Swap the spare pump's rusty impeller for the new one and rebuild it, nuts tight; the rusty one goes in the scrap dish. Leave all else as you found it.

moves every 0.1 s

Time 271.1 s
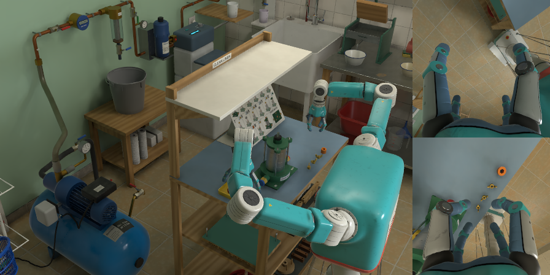C533 R635827769500600499563499423052t500468623i532500623m500533623r467500623e701764740 L532793616500600501546500589126t500573623i573500623m500427623r427500623e530757545

R532539521
R532539521
R529540518
R525543515
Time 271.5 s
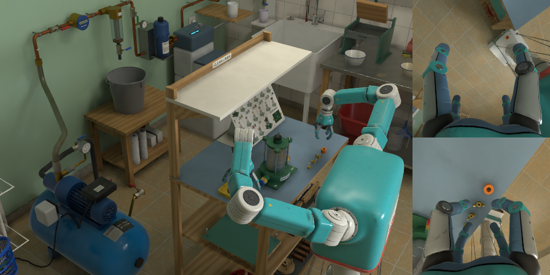C533 R648845778500600499563499423052t500468623i532500623m500533623r467500623e703765739 L532793616500600501546500589126t500573623i573500623m500427623r427500623e530757545

R517538511
R509529506
R503517502
R501507500
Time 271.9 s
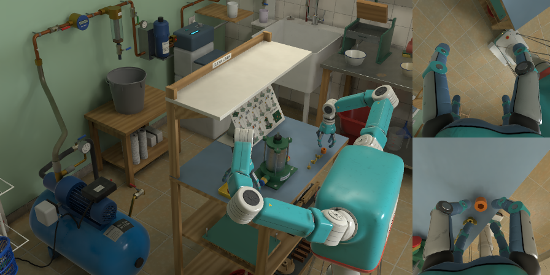C533 R652858782500600499563499423052t500468623i532500623m500533623r467500623e701768741 L532793616500600501546500589126t500573623i573500623m500427623r427500623e530757545

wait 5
R500498500
hold
hold
hold
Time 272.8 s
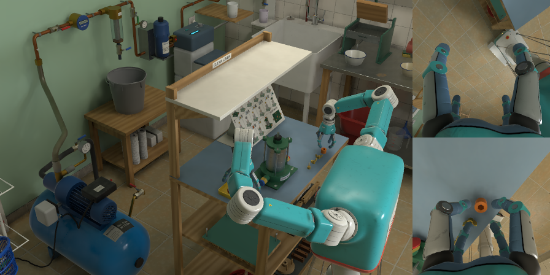C533 R652858782500600499563500423052t500468623i532500623m500533623r467500623e701768741 L532793616500600501546500589126t500573623i573500623m500427623r427500623e530757545

R500506499t500505500i495500500m500495500r505500500
R500513500
R501519500501501499500t500505500r505500500
R501520500t500505500i495500500m500495500r505500500
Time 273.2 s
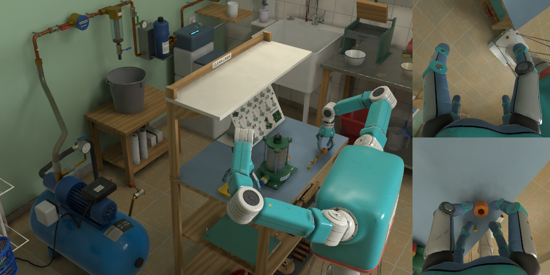C533 R652864782500600500563500422043t500472623i528500623m500529623r472500623e699770743 L532793616500600501546500589126t500573623i573500623m500427623r427500623e530757545

R500515499t500505500i496500500m500495500r505500500
R500509500t500505500i496500500r505500500
R500504500t500505500i495500500m500495500r506500500
Rt500505500m500495500r506500500
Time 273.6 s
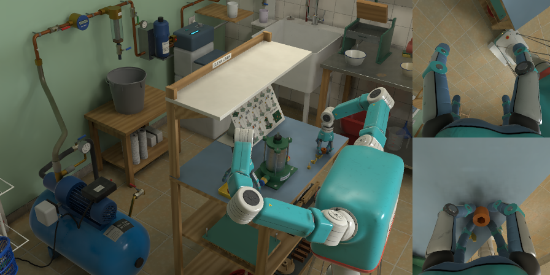C533 R652869782501600500563500422032t500478623i524500623m500524623r477500623e697772744 L532793616500600501546500589126t500573623i573500623m500427623r427500623e530757545

Rt500505500i495500500r506500500
Rt500505500i495500500m500495500r506500500
Rt500505500i495500500m500495500r506500500
Rt500500499i495500500m500495500r501500499
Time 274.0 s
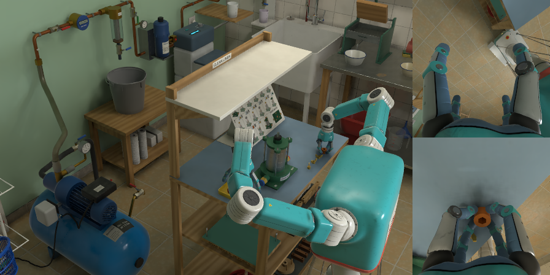C533 R652869782501600500563500422024t500483624i519500623m500520624r482500624e697772744 L532793616500600501546500589126t500573623i573500623m500427623r427500623e530757545

Rt500503499i497500499m500496499r505500498
R501498500t500508496i491500495m500490495r511500494
R501493500t500512495i486500493m500485493r517500492
R500486500t500509496i489500495m500488494r513500494
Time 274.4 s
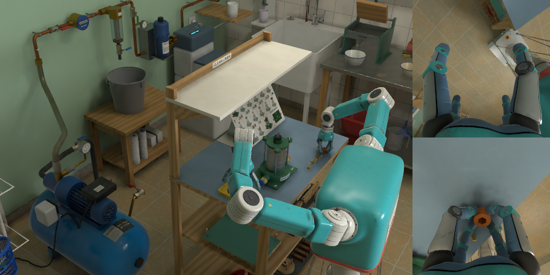C533 R652868782501600500563500422021t500484623i518500623m500519623r483500623e698772744 L532793616500600501546500589126t500573623i573500623m500427623r427500623e530757545

R500472499
R498459497
R491452492500499500500
R483451488
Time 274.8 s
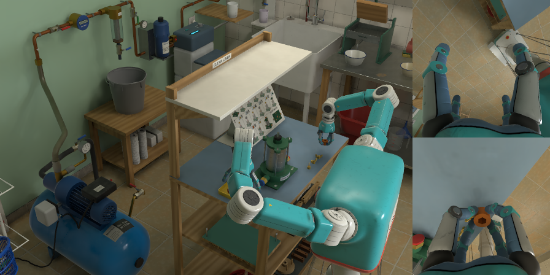C533 R651855781501600500563500422021t500484623i518500623m500519623r483500623e702766740 L532793616500600501546500589126t500573623i573500623m500427623r427500623e530757545

R476453484499499500500
R472455481t500509495i488500494m500487494r514500493
R470457479500499500500t500510495i487500494m500486493r515500493
R470458479500498500500i486500493r516500492
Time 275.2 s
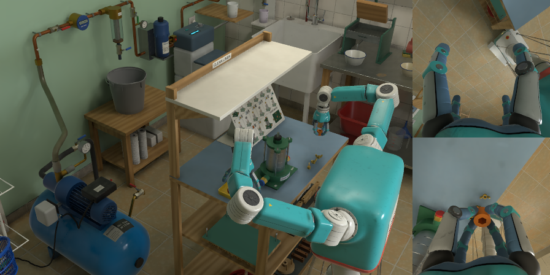C533 R639833772501600500564500423021t500484623i517500623m500519623r483500623e702764739 L532793616500600500546500589126t500573623i573500623m500427623r427500623e530757545

R470457479t500511495m500485493
R469457480500499501500t500510496i487500494m500486494r515500493
R469458480500499501500t500508496i490500495m500489495r512500494
R468459478499498500500
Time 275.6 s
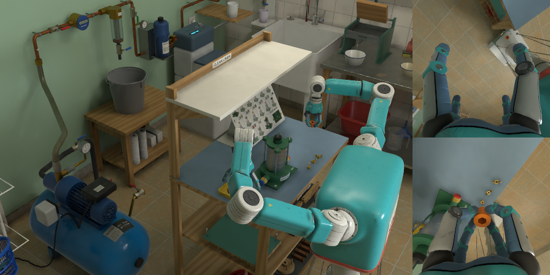C533 R625815763500600501566501425021t500484623i517500623m500519623r484500623e696765743 L532793616500600501546500589126t500573623i573500623m500427623r427500623e530757545

R465463476
R462469475500499500500t500509496i489500495m500488494r513500494e463502513
R459477473500499500500e458500511
R456485471500498500500
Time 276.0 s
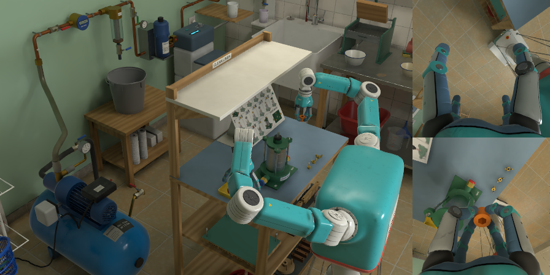C533 R609801752500600500567500426021t500484623i518500623m500519623r484500623e679766748 L532793616500600501546500589126t500573623i573500623m500427623r427500623e530757545

R454493471
R453497471
R455499471500499500500
R460501473500498501500
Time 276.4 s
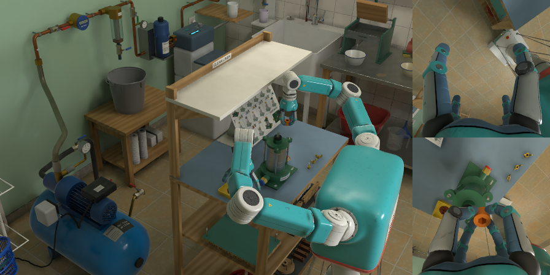C533 R589800739501600500569500427021t500484623i518500623m500519623r484500623e658768749 L532793616500600501546500589126t500573623i573500623m500427623r427500623e530757545

R474507482
R488511491t500508496i489499495m500489495r512499495
R497507497
hold
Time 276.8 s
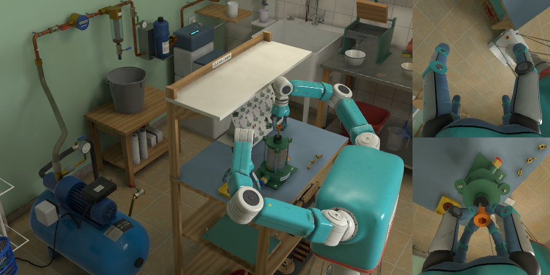C533 R582804733500600500570500428021t500484623i518500623m500518623r483500623e650770748 L532793616500600501546500589126t500573623i573500623m500427623r427500623e530757545

hold
hold
hold
hold
R502499499
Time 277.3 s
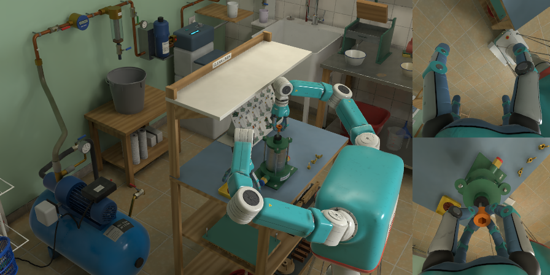C533 R582804733500600500570500428021t500484623i518500623m500518623r483500623e650770748 L532793616500600501546500589126t500573623i573500623m500427623r427500623e530757545

hold
hold
hold
R500500500500501500500
R500501500500503500500i489499495r513499494
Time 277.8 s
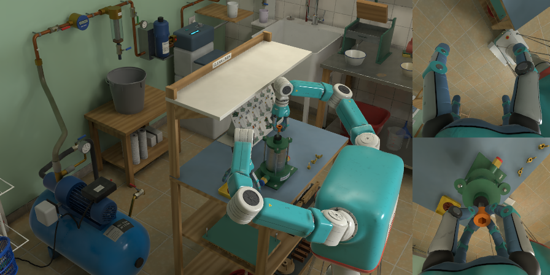C533 R582804733500600500569500428021t500484623i518500623m500518623r483500623e651770748 L532793616500600501546500589126t500573623i573500623m500427623r427500623e530757545

R500502500499504500500
R500502500499504501500
R500503500500504501500i489499495r513499494
R501503500i489499495r513499494
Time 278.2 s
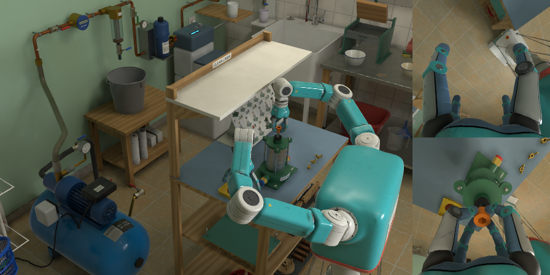C533 R581806733499600499565500424021t500484623i518500623m500518623r483500623e651770749 L532793616500600501546500589126t500573623i573500623m500427623r427500623e530757545

R501504499i489499495m499489495r513499494
R501504499i489499495m499489495r513499494
R501503500i489499495m499489495r513499494
R501503500i489499495m499489495r513499494
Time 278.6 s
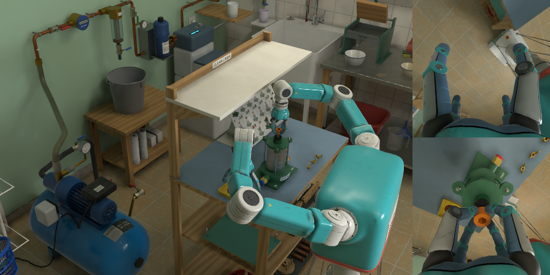C533 R582808733499600500564500423021t500484623i518500623m500518623r483500623e651771749 L532793616500600501546500589126t500573623i573500623m500427623r427500623e530757545

R500503500i489499495m499489495r513499494
R501504500i489499495m499489495r513499494
R501504500i489499495m499489495r513499494
R501503500i489499495m499489495r513499494
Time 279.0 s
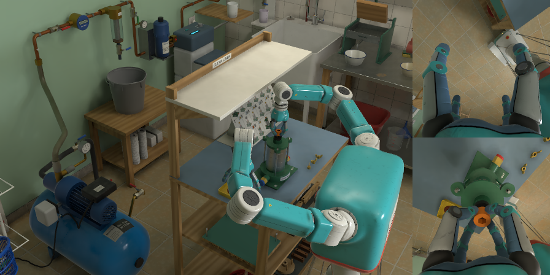C533 R582810733499600500564500423021t500484623i518500623m500519623r483500623e652772749 L532793616500600501546500589126t500573623i573500623m500427623r427500623e530757545

R501503500i489499495m499489495r513498494
R501504500i489498495m499489495r513498494
R501503500i489498495m499489495r513498494
R501502500i489498495m499489495r513498494
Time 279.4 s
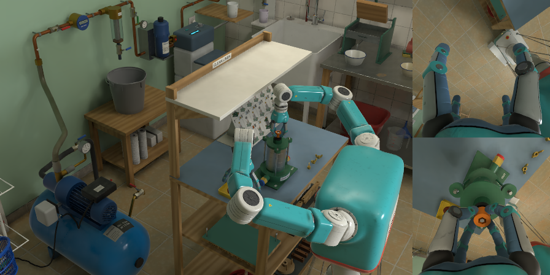C533 R582812733499600500564500423021t500484623i518500623m500519623r483500623e652773749 L532793616500600501546500589126t500573623i573500623m500427623r427500623e530757545

R501501500i489498495m499489495r513498494
Ri489498495m499489495r513498494
Rt500509496i489498495m499489495r514498493
Rt500510495i487498494m499487494r515498492
Ri486498494m499486494r516498492
Rt500505498i493499497m500493497r508499497
Rt500499500i501500500m500501500r499500500
R501499500t500498500i502500500m500502500r498500500
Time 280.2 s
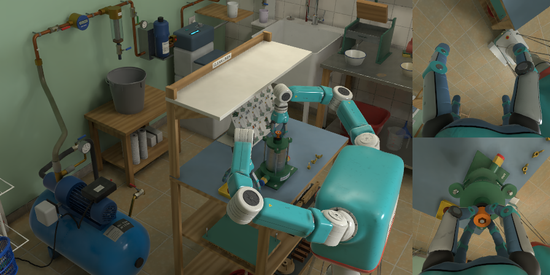C533 R582812733499600500564500423022t500484623i518500623m500519623r483500624e652773749 L532793616500600501546500589126t500573623i573500623m500427623r427500623e530757545

Rt500497500i503500500m500503500r497500500
R501493499t500496500i504500500m500504500r497500500
R501484499t500491500i509500500m500509500r490500500
R505475500500497500500t500492500i507500500m500507500
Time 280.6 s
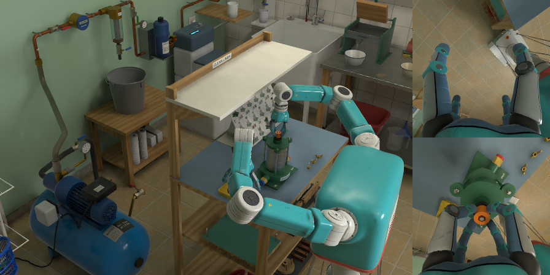C533 R582811733499600500564500423029t500480623i521500623m500523623r480500624e652772749 L532793616500600500546500589126t500573623i573500623m500427623r427500623e530757545

R513471502500493500500t500494500m500504500r494500499
R527477506500487500500
R542488510500480500500
R552497512501475500500e553493499
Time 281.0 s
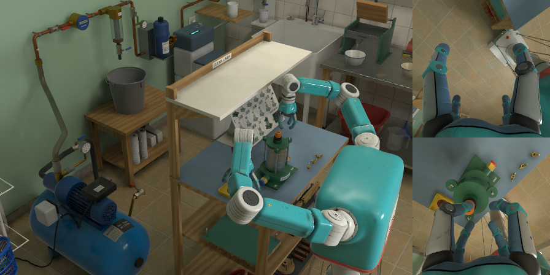C533 R592801737499600499578500437042t500472623i527500623m500528623r473500623e661769750 L532793616500600501546500589126t500573623i573500623m500427623r427500623e530757545

R554500513501473500500
R552507512500471499500
R549517511500468499500
R540529510500467499500
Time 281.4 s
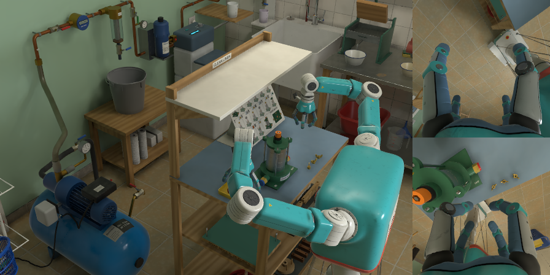C533 R614805743499600500597500476042t500472623i528500623m500528623r472500623e686766746 L532793616500600501546500589126t500573623i573500623m500427623r427500623e530757545

R529540507501467500500
R518548505501469500500
R512553503500471499500
R508554502500473499500
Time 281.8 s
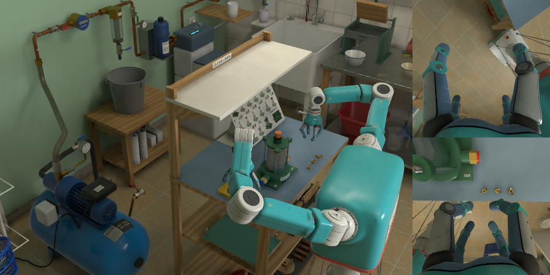C533 R624826745500600500597500522042t500472623i528500623m500528623r472500623e696766743 L532793616500600501546500589126t500573623i573500623m500427623r427500623e530757545

R507553503501473500500
R507553502501476500500
R506552501500481500500
R504544501500487500500
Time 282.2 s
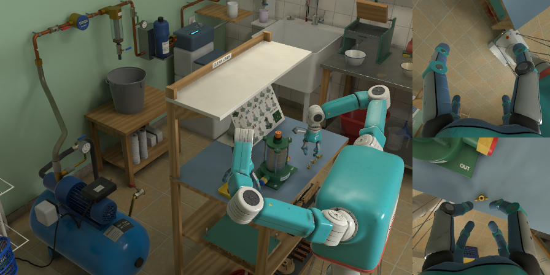C533 R627849746500600500584500555042t500472623i528500623m500528623r472500623e695770745 L532793616500600501546500589126t500573623i573500623m500427623r427500623e530757545

R502530501500494500500
R501516500500498500500
R501505500
hold
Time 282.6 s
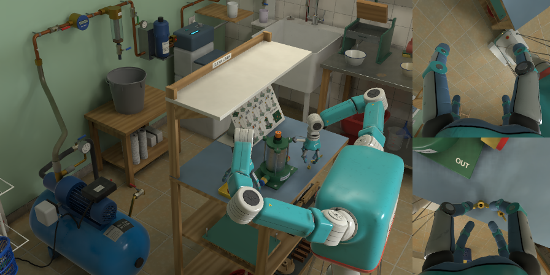C533 R627858746501600500580500560042t500472623i528500623m500528623r472500623e693774746 L532793616500600501546500589126t500573623i573500623m500427623r427500623e530757545

hold
R500499499
Rt500501500
R500503499500499500500t500505500i496500500m500496500r504500500
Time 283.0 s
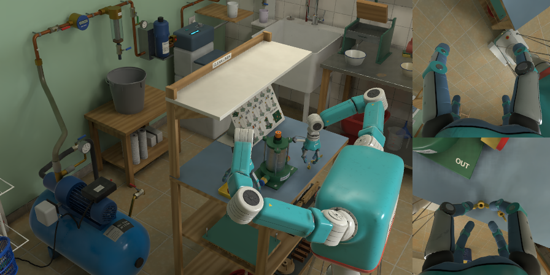C533 R627859746500600500580500560042t500473623i527500623m500528623r472500623e693774746 L532793616500600501546500589126t500573623i573500623m500427623r427500623e530757545

R501510500501498500500
R501516500501497501500t500505500m500496500
R501520499500497501500t500503500i496500500m500496500r504500500
R501518499500497500500t500504499i495500499m500495499r505500499
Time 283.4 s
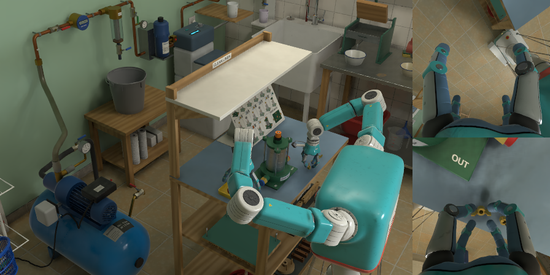C533 R627865746500600500578500562032t500478623i524500623m500524623r476500623e691777747 L532793616500600501546500589126t500573623i573500623m500427623r427500623e530757545

R500513500t500513494i481500492m500481492r519500492
R500507500t500504499i495500499m500495499r504500499
Rt500509496i487500494m500487494r513500494
Rt500492503i508500504m500508504r492500504
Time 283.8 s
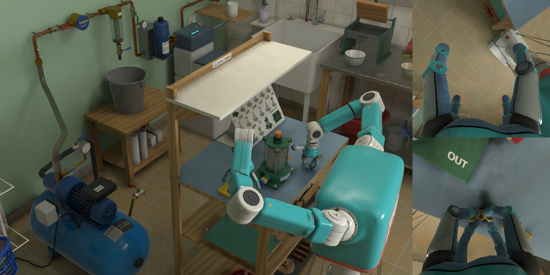C533 R627869746500600500577500564013t500486620i513500619m500513620r487500619e690779748 L532793616500600501546500589126t500573623i573500623m500427623r427500623e530757545

Rt500491503i510500504m500509504r491500504
Rt500492504i510500505m500510505r490500505
Rt500503499i497500499m500497499r503500499
Rt500511496i487500494m500487494r513500494
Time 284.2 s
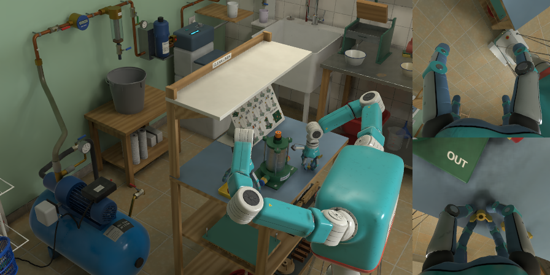C533 R627869746500600500577500564025t500481623i519500623m500519623r481500623e690779748 L532793616500600501546500589126t500573623i573500623m500427623r427500623e530757545

Rt500506500i494500500m500494500r506500500
Rt500502501m500498501
Rt500498501i502500501m500502501r498500501
Rt500505497i492500496m500492496r508500496
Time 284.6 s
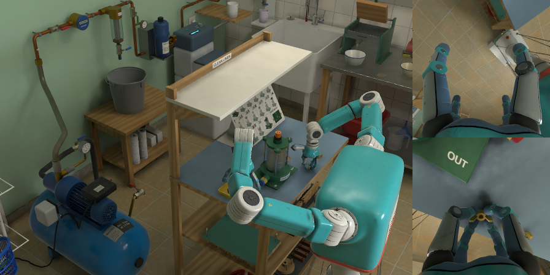C533 R627869746500600500577500564017t500485623i515500623m500515623r485500623e690779748 L532793616500600501546500589126t500573623i573500623m500427623r427500623e530757545

Rt500511495i485500492m500485492r515500492
Rt500511495i485500493m500485493r515500493
R501495499
R501491499
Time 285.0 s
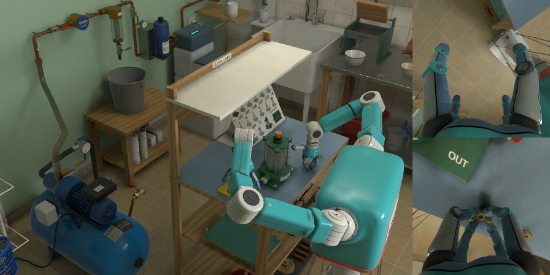C533 R627868746500600500577500564012t500487622i512500622m500512621r487500622e690779748 L532793616500600501546500589126t500573623i573500623m500427623r427500623e530757545

R500480500500499500500
R500466500500497500500r513500493
R499455498500487500500
R497448498500473500500
